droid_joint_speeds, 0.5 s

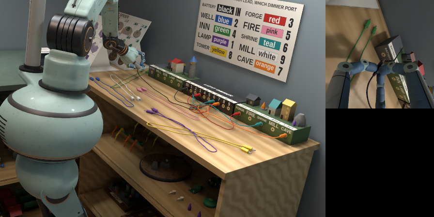R joints -50 54 91 70 -39 15, 537 458 63, 80 11 -58, 45 -77 46, 7, tips 0 -14 133, 6 3 129, -10 8 133. Torso joints 311. Base. Camera -437 -1158 539, 54 77 -34, 84 -54 11

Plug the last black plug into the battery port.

[0.05, 0.14, -0.45, 1.01, 0.04, -0.68, 1.00, 0.000, -0.002, 0.000, 0.003, 0.003, 0.003, -0.003, -0.001, 0.002, 0.000, 0.000, 0.000, 0.000]
